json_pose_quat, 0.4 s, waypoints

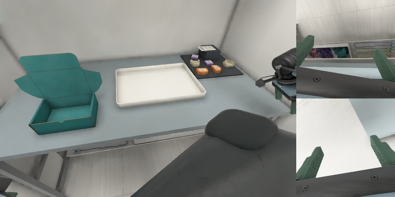R 129 -763 950, -38 -28 -88, 72 -69 -9, 87. L 362 133 985, 1 -25 -97, 77 62 -15, 110. Base. Head -37 44. Camera 157 -49 1363, 58 -43 -69, -60 -80 0
{"right": {"position": [0.129, -0.763, 0.950], "rotation": [0.052, 0.888, 0.390, -0.238], "gripper": 0.087}, "left": {"position": [0.362, 0.133, 0.985], "rotation": [0.059, 0.423, 0.897, -0.111], "gripper": 0.110}, "base": [0.000, 0.000, 0.000], "head": [-0.642, 0.759]}

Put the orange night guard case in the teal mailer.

{"right": {"position": [0.105, -0.826, 0.962], "rotation": [0.080, 0.912, 0.317, -0.248]}, "left": {"rotation": [0.062, 0.424, 0.897, -0.111]}, "head": [-0.640, 0.759]}
